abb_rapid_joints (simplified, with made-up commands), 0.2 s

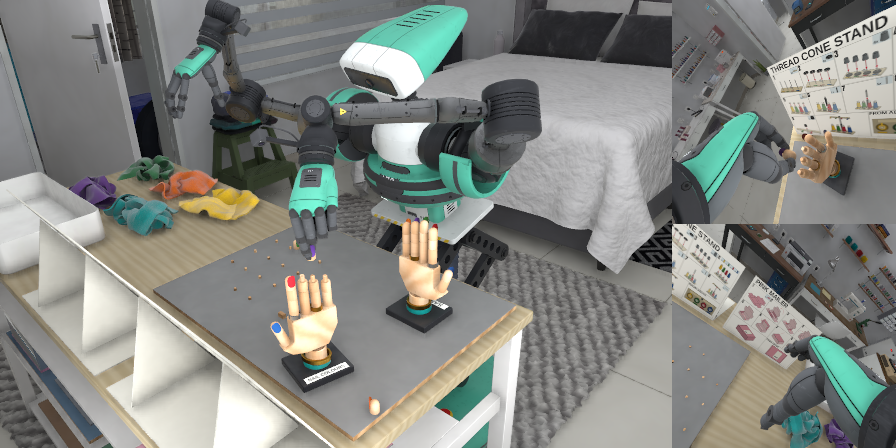R joints 118 63 -50 104 -95 112 -144, 460 -302 1194, 0 -1 -100, 100 0 0, 96, tips 15 -12 123, 21 106 124, 4 106 125, -13 107 122, -28 104 102. L joints 148 38 -120 93 86 -88 83, 597 222 1063, -1 4 -100, -79 -61 -2, 4, tips 16 -33 124, 16 -59 125, 7 -45 63, -10 -43 56, -22 -42 51. Torso joints 163. Base. Camera 1127 875 1512, -60 -67 -44, -72 69 -6
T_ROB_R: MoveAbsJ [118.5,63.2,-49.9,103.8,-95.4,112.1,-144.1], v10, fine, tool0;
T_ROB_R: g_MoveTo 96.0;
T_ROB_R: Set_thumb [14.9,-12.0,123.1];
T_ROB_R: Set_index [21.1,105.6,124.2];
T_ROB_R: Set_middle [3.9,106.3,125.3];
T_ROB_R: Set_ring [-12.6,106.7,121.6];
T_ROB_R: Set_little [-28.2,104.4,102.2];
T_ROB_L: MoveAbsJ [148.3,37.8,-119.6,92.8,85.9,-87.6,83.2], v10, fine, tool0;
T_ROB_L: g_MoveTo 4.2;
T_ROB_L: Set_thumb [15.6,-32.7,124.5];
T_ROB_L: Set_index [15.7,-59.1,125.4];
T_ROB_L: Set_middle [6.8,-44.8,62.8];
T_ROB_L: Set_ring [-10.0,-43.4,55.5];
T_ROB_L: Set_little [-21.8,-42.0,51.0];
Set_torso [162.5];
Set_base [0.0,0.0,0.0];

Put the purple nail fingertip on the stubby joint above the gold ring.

T_ROB_R: MoveAbsJ [118.5,63.3,-49.9,103.8,-95.3,112.1,-144.2], v10, fine, tool0;
T_ROB_L: MoveAbsJ [146.9,40.7,-119.6,96.2,84.0,-84.0,81.2], v150, fine, tool0;
T_ROB_L: g_MoveTo 0.0;
T_ROB_L: Set_thumb [17.0,-44.8,121.1];
T_ROB_L: Set_index [17.5,-47.1,121.5];
T_ROB_L: Set_middle [6.8,-44.9,62.7];
T_ROB_L: Set_ring [-10.2,-43.7,55.3];
T_ROB_L: Set_little [-21.3,-41.5,51.7];
